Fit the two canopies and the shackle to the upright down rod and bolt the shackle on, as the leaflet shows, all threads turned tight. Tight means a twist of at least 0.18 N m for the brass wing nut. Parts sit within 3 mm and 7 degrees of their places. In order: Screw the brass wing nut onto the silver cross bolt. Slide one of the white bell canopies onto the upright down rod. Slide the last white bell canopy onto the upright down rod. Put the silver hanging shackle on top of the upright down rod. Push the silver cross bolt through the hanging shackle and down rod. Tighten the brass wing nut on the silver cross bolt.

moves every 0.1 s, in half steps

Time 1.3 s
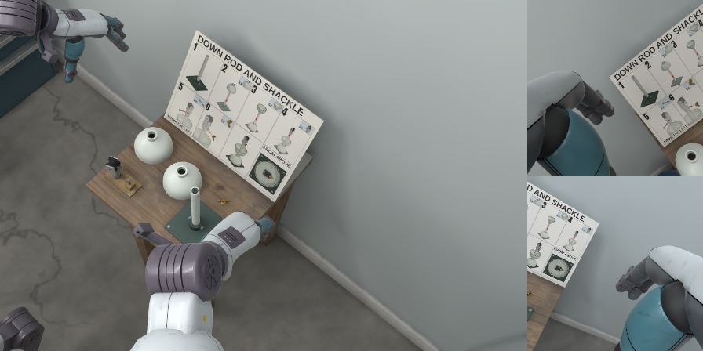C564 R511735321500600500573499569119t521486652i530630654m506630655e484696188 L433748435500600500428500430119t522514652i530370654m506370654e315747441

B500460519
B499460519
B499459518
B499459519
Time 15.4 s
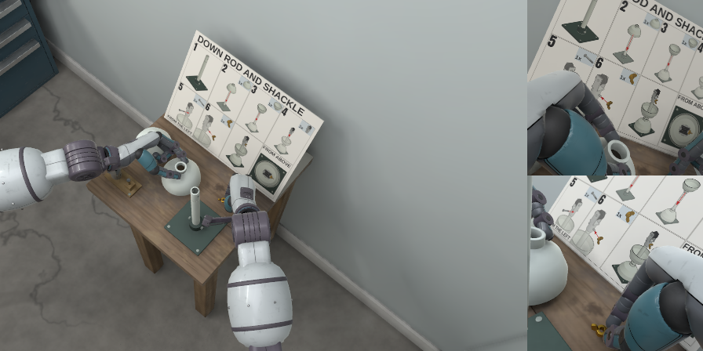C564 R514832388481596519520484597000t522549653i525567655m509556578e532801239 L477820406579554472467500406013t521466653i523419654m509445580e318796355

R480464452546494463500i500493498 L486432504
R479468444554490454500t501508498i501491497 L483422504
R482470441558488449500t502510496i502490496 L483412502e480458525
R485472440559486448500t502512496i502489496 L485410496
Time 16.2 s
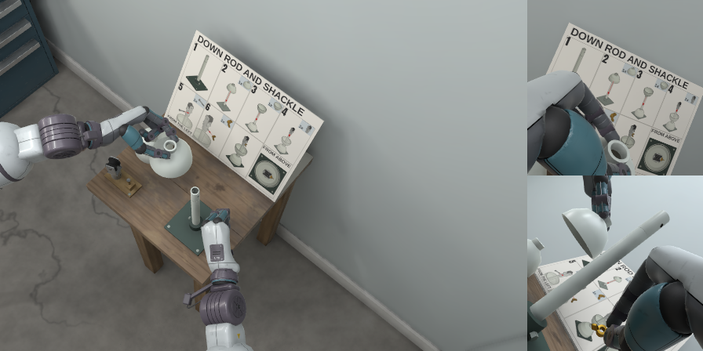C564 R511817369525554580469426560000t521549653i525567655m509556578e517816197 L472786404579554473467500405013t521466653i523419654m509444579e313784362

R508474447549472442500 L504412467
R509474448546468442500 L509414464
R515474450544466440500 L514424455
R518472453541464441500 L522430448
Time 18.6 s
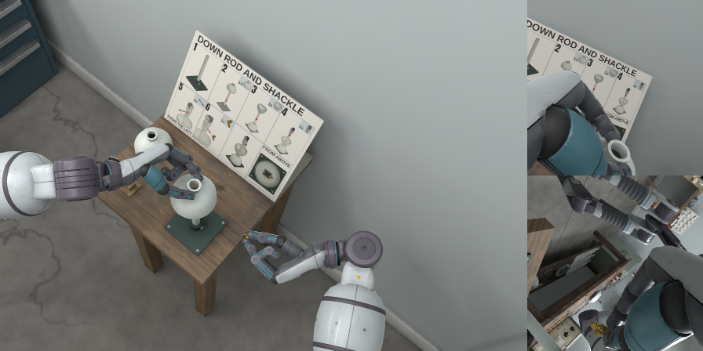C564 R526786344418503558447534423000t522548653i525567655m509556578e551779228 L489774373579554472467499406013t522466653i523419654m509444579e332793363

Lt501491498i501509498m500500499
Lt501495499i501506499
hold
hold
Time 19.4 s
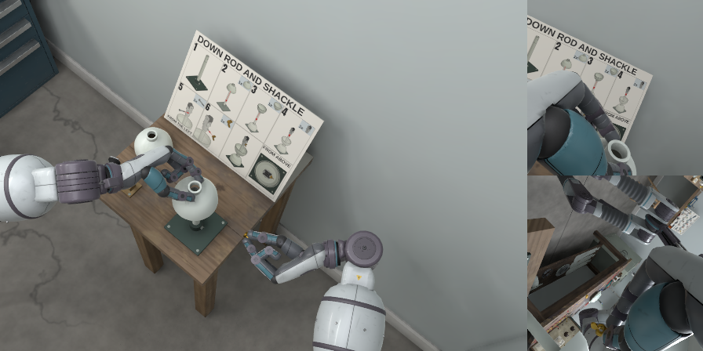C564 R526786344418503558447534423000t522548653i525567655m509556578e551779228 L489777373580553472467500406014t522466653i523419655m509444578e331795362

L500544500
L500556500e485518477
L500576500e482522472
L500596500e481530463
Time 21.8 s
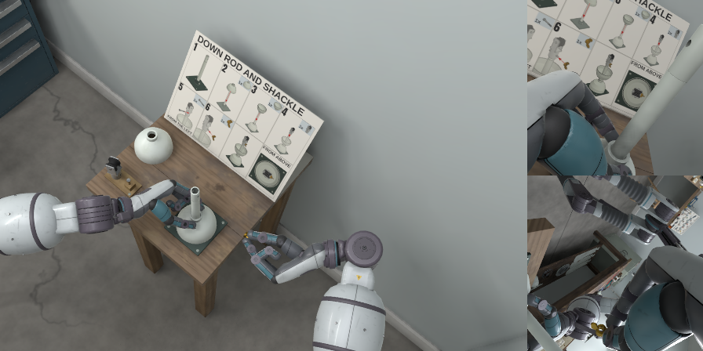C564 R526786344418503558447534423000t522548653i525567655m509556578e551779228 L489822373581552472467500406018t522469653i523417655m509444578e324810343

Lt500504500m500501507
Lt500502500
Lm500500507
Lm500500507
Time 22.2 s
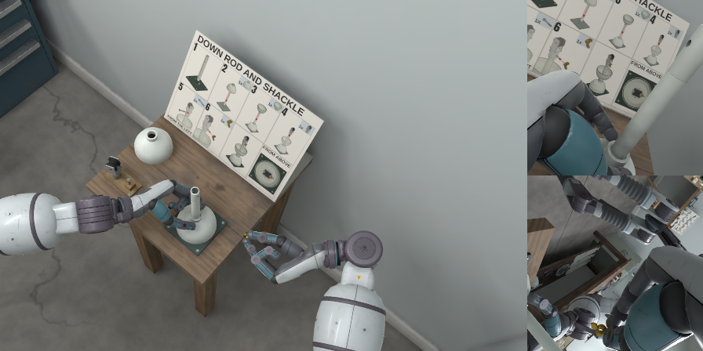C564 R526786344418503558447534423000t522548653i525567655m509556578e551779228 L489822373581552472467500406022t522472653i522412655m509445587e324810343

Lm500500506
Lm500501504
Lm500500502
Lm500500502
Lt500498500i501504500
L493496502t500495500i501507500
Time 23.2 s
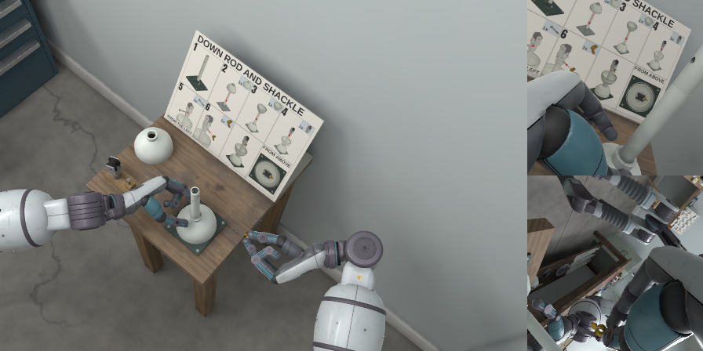C564 R526786344418503558447534423000t522548653i525567655m509556578e551779228 L484820374581552472467500406024t522473653i522411655m509446593e318806345

L409456500496504492500
L393456494495506491500e383418499
L386458499493506486500e376398499
L383464512492506485500
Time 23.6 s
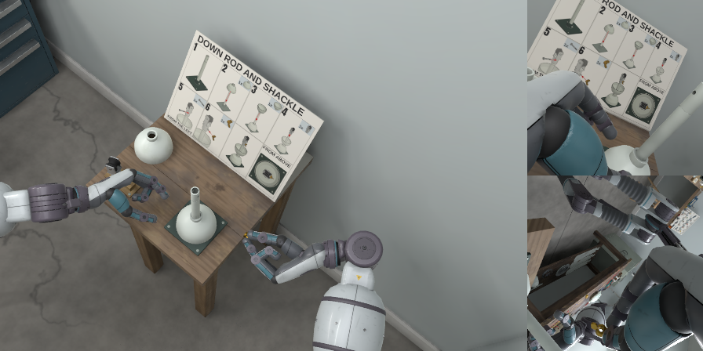C564 R526786344418503558447534423000t522548653i525567655m509556578e551779228 L463810374583546469464500407027t522475653i522409654m509446593e296791344

L384472531493508484500
L390480554493508484500
L400488573492508485500
L417496584493506486500
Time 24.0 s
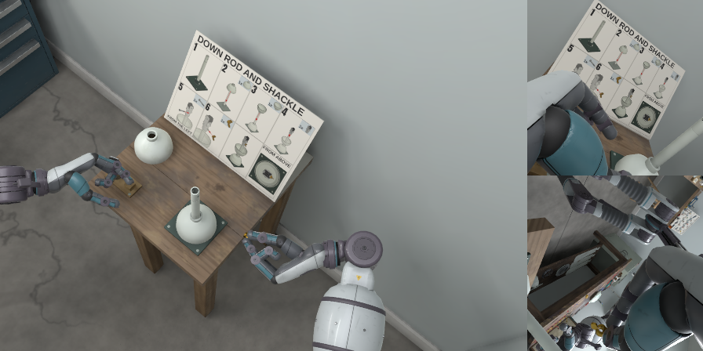C564 R525786344418503558447534423000t522548653i525567655m509556578e551779228 L444805381585537463460500408027t522475653i522409654m509446593e278764347

L430502590495504488500e488396539
L444510596495506488500e504446529
L455518608495506488500e520484527
L470526618493506489500e538516532
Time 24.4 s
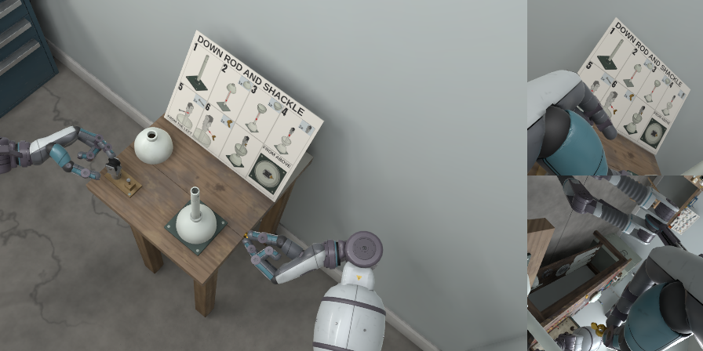C564 R526786344418503558447534423000t522548653i525567655m509556578e551779228 L430805399587528458457500410027t522475653i522409654m509446593e278750354

L490534624495504491500e553534539
L517540621497504495500e571552546
L542540615e585558547
L559542598e593552548
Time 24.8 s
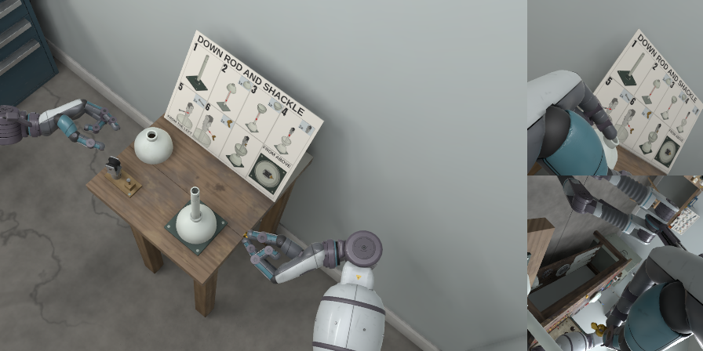C564 R525786344418503558447534423000t522548653i525567655m509556578e551779228 L431813426586521454453500412027t522475653i522409654m509446593e291759362

L567540579500498500500e591542544
L561534555e576534534
L546522535e552524519
L526512519e528516507
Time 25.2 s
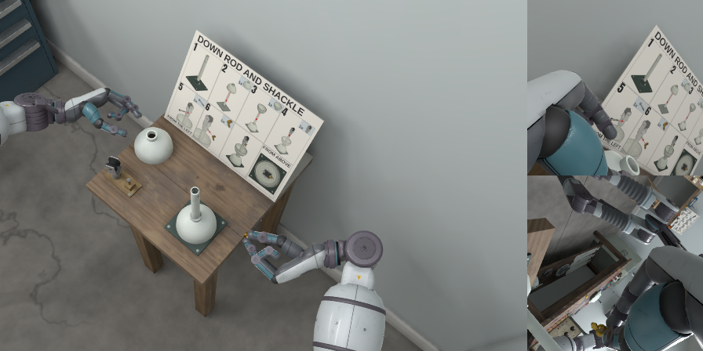C564 R526786344418503558447534423000t522548653i525567655m509556578e551779228 L442819439586520454453500412027t522475653i522409654m509446593e307766370

Le509506502
hold
hold
L501500498
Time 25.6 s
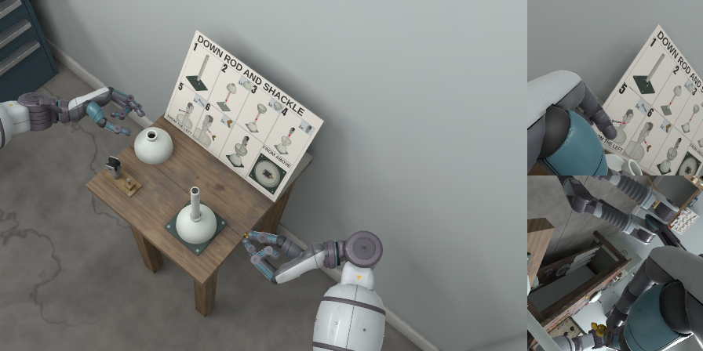C564 R525786344418503558447534423000t522548653i525567655m509556578e551779228 L444820439587521455454500411027t522475653i522409654m509446593e309767370

hold
hold
hold
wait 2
L509504495
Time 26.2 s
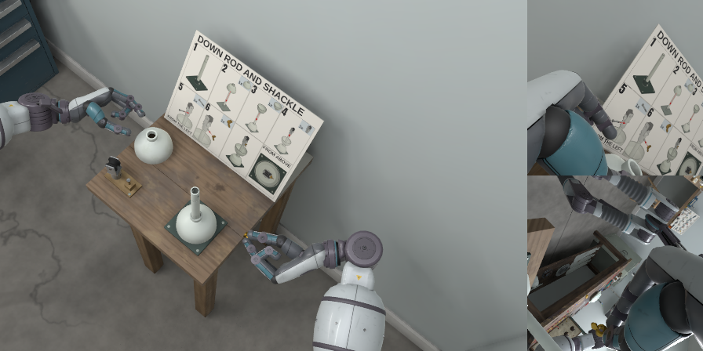C564 R526786344418503558447534423000t522548653i525567655m509556578e551779228 L444820439587521455454500411027t522475653i522409654m509446593e309767370

L520508488
L534514478
L542518475t500497500i500501500
L546518473t500498500i500500501
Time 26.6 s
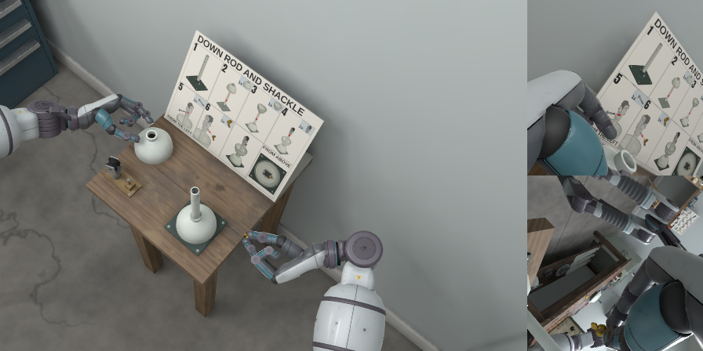C564 R526786344418503558447534423000t522548653i525567655m509556578e551779228 L449823436587521455454500411027t522475653i522409654m509446593e311770370

L541516479t500495500i500503500m500500499
L530510486t499499500i500501500m499500500
L515508492t499496500i500504500
L505502497t500496500i501505500
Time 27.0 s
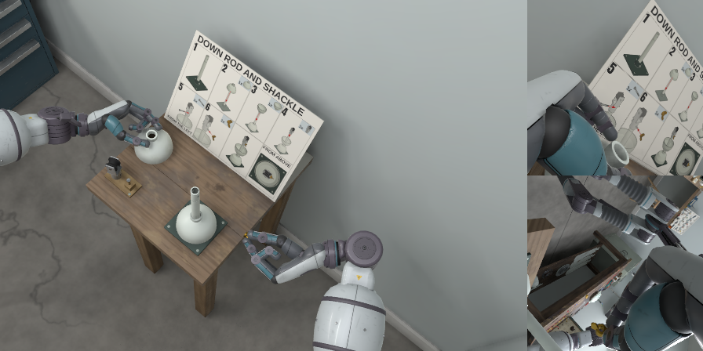C564 R526786344418503558447534423000t522548653i525567655m509556578e551779228 L456825432587521455454500411021t521470653i522412655m508446593e314773370

Lt500496500
Lt500496500i501505500
Lt500496500i500505500
Lt500496500i500505500
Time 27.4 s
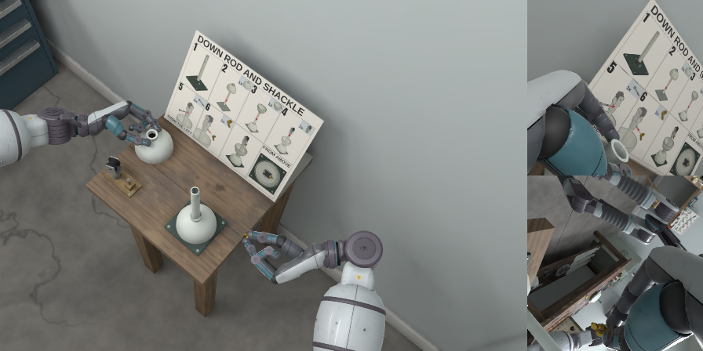C564 R526786344418503558447534423000t522548653i525567655m509556578e551779228 L456825432587521455454500411014t522466654i523417655m508446593e314773370

Lt500498499i500503499
L500498500t500493498i501508498m501500497
L500492500t501487496i502513496m501501496
L501480498504500501500t501485496i502514496m500500496
L502464494513500503500m500500496
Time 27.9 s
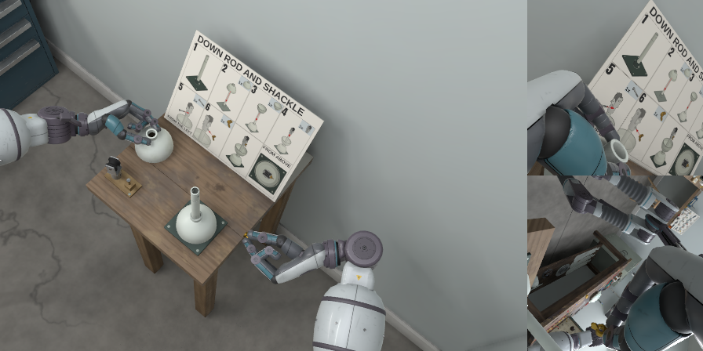C564 R526786344418503558447534423000t522548653i525567655m509556578e551779228 L456824432587522455454500411012t521465653i523419654m509446589e314772370

L506450487528500507500m500500496
L511438478541500513500t502488497i502511497m500500496
L518434466553500518500t502493499i501507499m500500496
L522432458564500520500t501494499i500506499m500500496
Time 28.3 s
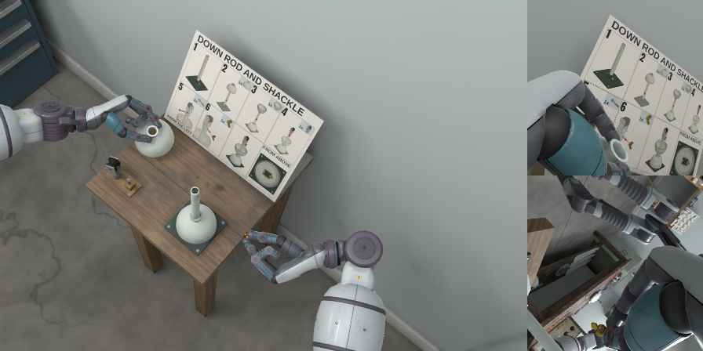C564 R526786344418503558447534423000t522548653i525567655m509556578e551779228 L458813429584539463453519414012t521465653i524418655m509446584e308766370

L524436450569500521500t501495499i500506499m500500496
L526436446570500522500t501493498i501508498m500499497
L528438445570502522500t501492498m500499498
L529440443569502521500t501490498i502510498m500499498
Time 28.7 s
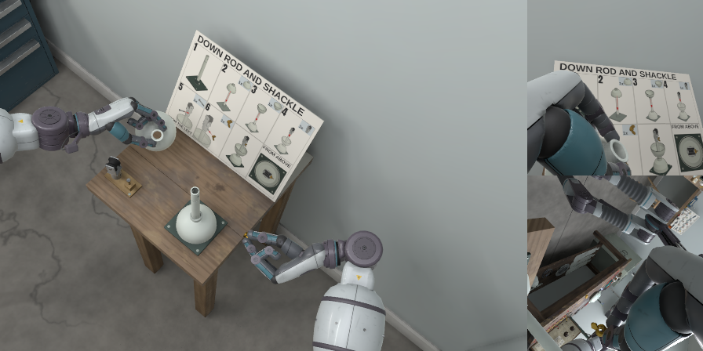C564 R525786344418503558447534423000t522548653i525567655m509556578e551779228 L463801419576564489448551431013t522465653i523418655m509445580e303758371

L529444443569502521500m500499499
L530446442567500522500t501489497i502511497
L531448440569500523500t501487497i501513496e520450527
L531450437570500522500t501486496i501514496e528460526
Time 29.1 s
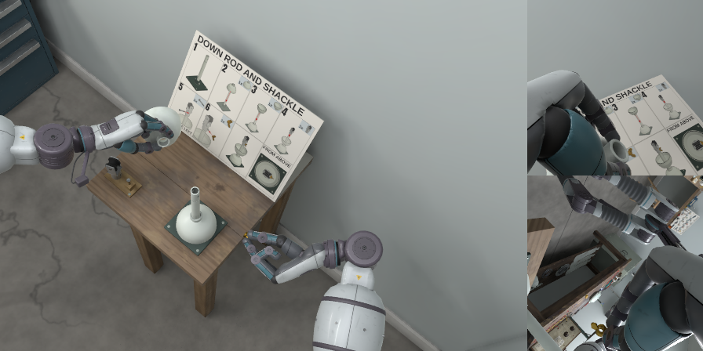C564 R526786344418503557447534423000t522548653i525567655m509556578e551779228 L469790409565572523439568460013t522465653i523419654m509444579e305749375

L531452437570502522500
L531456437570502522500
L534458437572500523500
L534460437572500523500t501488497i502511497
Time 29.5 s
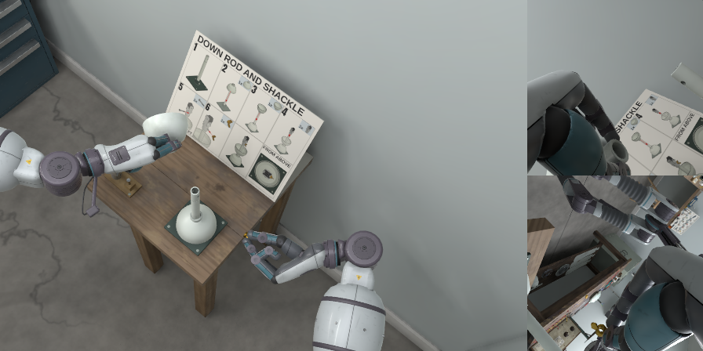C564 R525786344418503557447534423000t522548653i525567655m509556578e551779228 L474781398555561557428569496013t521465653i523419654m509444579e312745380

L534462437572500523500t501490498i501510498e562492528
L534466437572500523500e571494527
L535468436572500523500e576498527
L534474434572500523500e577504523
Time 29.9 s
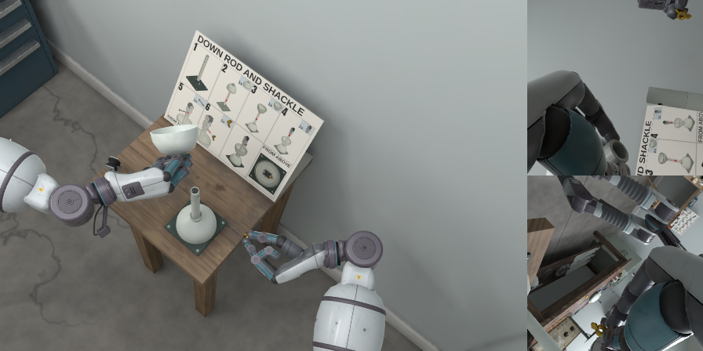C564 R526786344418503558447534423000t522548653i525567655m509556578e551779228 L481772386547534582418550526013t521465653i523418655m509444579e326745385

L535482436572500523500e581506521
L534496437570500522500e582510516
L530514445566500521500e576514511
L524532458558500517500
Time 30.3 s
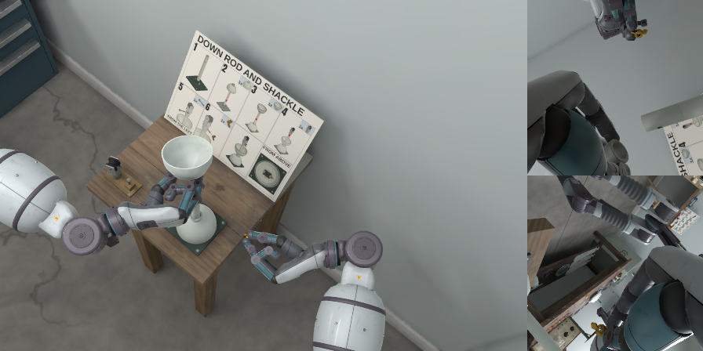C564 R526786344418503558447534423000t522548653i525567655m509556578e551779228 L488769374544498590412519544013t521465653i523418655m509444579e341747389

L516542472545500514500
R500500500 L507548485531500510500
L502538494518500507500e515516497
L501528498e510508498
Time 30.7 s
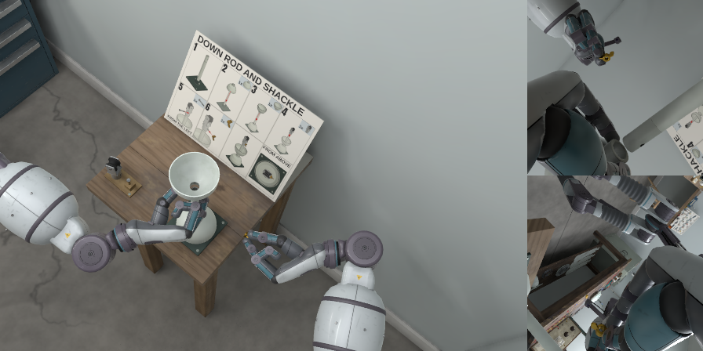C564 R526786344418503558447534423000t522548653i525567655m509556578e551779228 L490777370545480587411501546013t521465653i523418655m509444579e347752388

L501512498
hold
L500502500
hold
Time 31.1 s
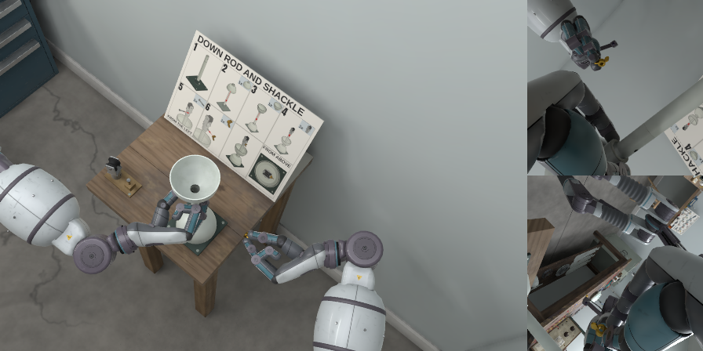C564 R526786344418503558447534423000t522548653i525567655m509556578e551779228 L490779370545480587411501546013t521465653i523418655m509444579e348752388

hold
hold
L499500502503498497500
L499502502505498497500
L500506503
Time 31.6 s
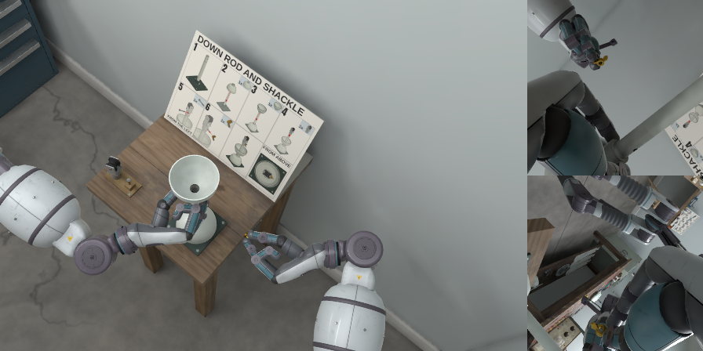C564 R526786344418503558447534423000t522548653i525567655m509556578e551779228 L490779370544478587411501545013t521465653i523418655m509444579e348753388

L500506503
L500506500
L500506500
hold
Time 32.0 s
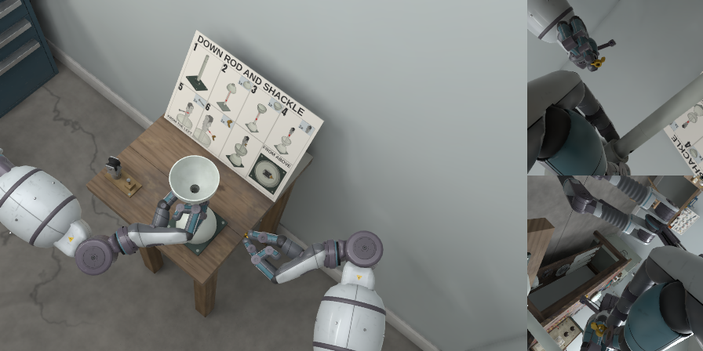C564 R526786344418503558447534423000t522548653i525567655m509556578e551779228 L490780370544477587411501545013t521465653i523418655m509444579e348754388

hold
hold
L498506499
L498516499
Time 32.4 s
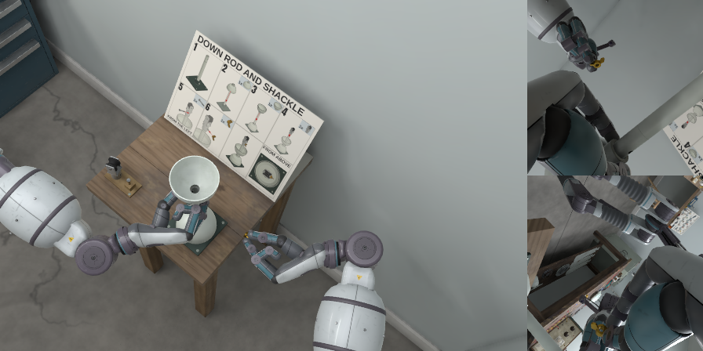C564 R526786344418503558447534423000t522548653i525567655m509556578e551779228 L490781370544477587411501545013t521465653i523418655m509444579e348754388

L500542500498500499500e505520494
L500568500e508532491
L500594500e511546486
L500610500i502512497e514554483
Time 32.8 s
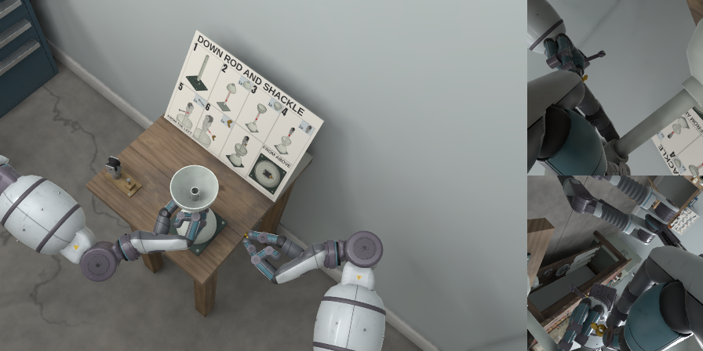C564 R526786344418503558447534423000t522548653i525567655m509556578e551779228 L490795370544477587411502545013t521465653i523418655m509444579e350760386

L500614500e518556481
L500608500t501488497i502513496e518552478
L500588500t501486497i502514496e515542482
L500564500e511528486
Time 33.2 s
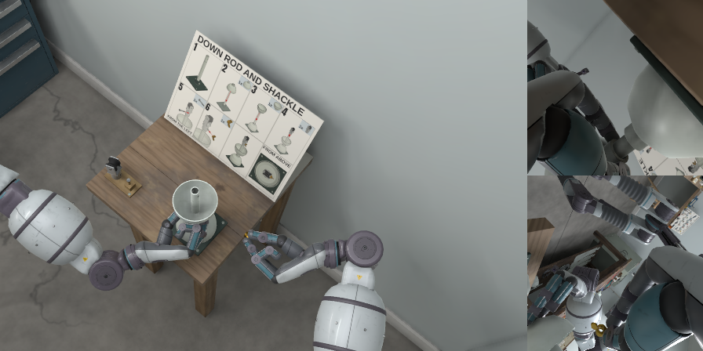C564 R526785344418503558447534423000t522548653i525567655m509556578e551779228 L490815371544477587411502545013t521465653i523419655m509444579e353770382

L498540499e508518494
L500520500t502488497i502512497
L499506502500500500500t501489497i501511497
Lt501494499i501506499
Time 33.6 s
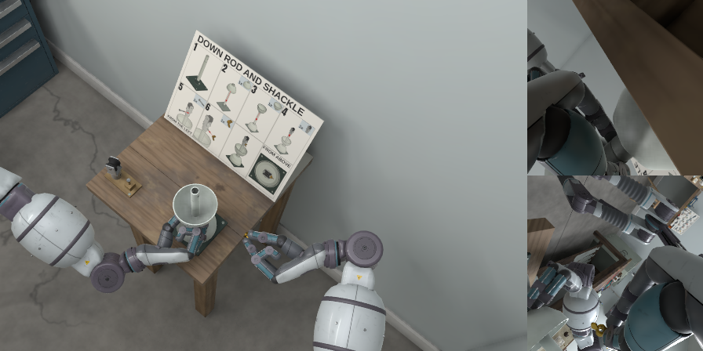C564 R526786344418503558447534423000t522548653i525567655m509556578e551779228 L490819370544477587411502545013t521465653i523419655m509444579e354773381

L500500500t501495499
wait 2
Lt500497499i500503499
Lt500499500i500499500
Lt500501500
hold
Lt500501500i500499500
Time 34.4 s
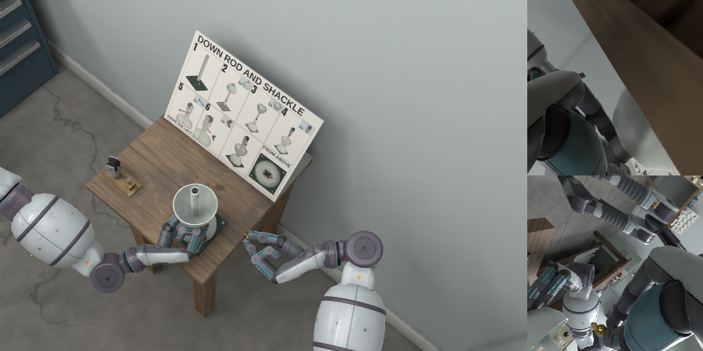C564 R526786344418503558447534423000t522548653i525567655m509556578e551779228 L490819370544477587411502545016t521467653i523416655m509444579e354773381

Lt500501500
Lt500505500i499495500m500500501
Li499496500m500501506
Lm500500507
Lm500500507
